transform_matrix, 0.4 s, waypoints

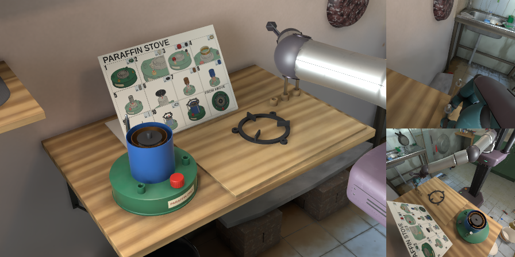R 776 -233 117, 42 5 -91, 12 -99 0, 0, tips 15 36 124, 16 58 125, 7 44 68, -10 40 60, -21 40 54. Base. Camera -318 747 868, 73 -40 -56, -51 -86 -4
matrix: 0.899 0.115 0.422 0.776 0.104 -0.993 0.048 -0.233 0.425 0.000 -0.905 0.117; gripper: 0.000; thumb: 0.015 0.036 0.124; index: 0.016 0.058 0.125; middle: 0.007 0.044 0.068; ring: -0.010 0.040 0.060; little: -0.021 0.040 0.054
base: 0.000 0.000 0.000

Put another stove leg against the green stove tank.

matrix: 0.883 0.222 0.413 0.765 0.201 -0.975 0.093 -0.210 0.423 0.001 -0.906 0.173; thumb: 0.016 0.047 0.121; index: 0.018 0.048 0.122; middle: 0.007 0.044 0.064; ring: -0.010 0.041 0.057; little: -0.021 0.041 0.052
